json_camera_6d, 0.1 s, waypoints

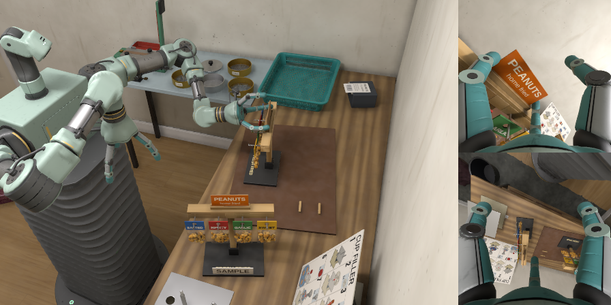R -283 18 1140, 5 74 67, 43 -63 65, 142, tips 0 -82 147, 71 41 147, -71 41 147. L 131 -153 1467, 95 -7 -30, -25 -73 -63, 117, tips 0 63 149, 62 -32 148, -60 -31 148. Base. Camera 1950, -5 -74 -68
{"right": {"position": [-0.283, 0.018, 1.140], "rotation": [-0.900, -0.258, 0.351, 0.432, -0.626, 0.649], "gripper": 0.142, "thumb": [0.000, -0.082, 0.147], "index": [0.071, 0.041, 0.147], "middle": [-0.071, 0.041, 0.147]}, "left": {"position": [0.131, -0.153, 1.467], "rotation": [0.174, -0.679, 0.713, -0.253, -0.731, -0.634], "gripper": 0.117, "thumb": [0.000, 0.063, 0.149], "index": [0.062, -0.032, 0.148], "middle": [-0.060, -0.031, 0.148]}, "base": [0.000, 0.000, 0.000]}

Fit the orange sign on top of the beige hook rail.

{"right": {"position": [-0.283, 0.018, 1.140], "rotation": [-0.900, -0.257, 0.351, 0.432, -0.627, 0.649], "gripper": 0.142, "thumb": [0.000, -0.082, 0.147], "index": [0.071, 0.041, 0.147], "middle": [-0.071, 0.041, 0.147]}, "left": {"position": [0.131, -0.154, 1.466], "rotation": [0.173, -0.673, 0.719, -0.246, -0.736, -0.630], "gripper": 0.103, "thumb": [0.000, 0.063, 0.149], "index": [0.052, -0.030, 0.149], "middle": [-0.050, -0.029, 0.149]}, "base": [0.000, 0.000, 0.000]}
